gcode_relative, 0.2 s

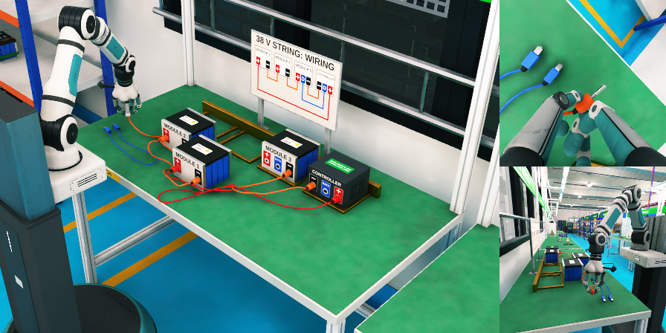R 551 322 64, 11 23 -97, 97 -25 5, 19, tips 0 -11 149, -20 6 93, 9 18 146, -10 19 146, -26 -8 108. Base. Camera -843 -1760 1394, 60 59 -54, 71 -71 1

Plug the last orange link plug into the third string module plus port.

G91 G1 X-10.5 Y-38.4 Z14.2 A0.6 B0.6 C-6.6 S4.0
